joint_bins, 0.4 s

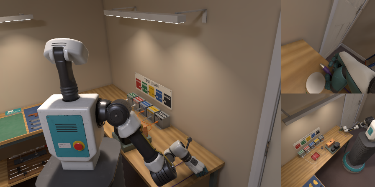R joints -15 32 83 -7 -79 138, 251 -573 -4, 26 -17 -95, -57 -82 0, 13, tips 16 27 106, 17 67 108, 6 43 74, -10 40 66, -22 40 59. Torso joints 458. Base. Camera -785 -369 997, 90 10 -41, 8 -99 -6

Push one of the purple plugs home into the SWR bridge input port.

126 129 131 128 126 131 36 129 128 128 128 128 128 128 128 128 128 128 128 128 128 128 128 128 128 128
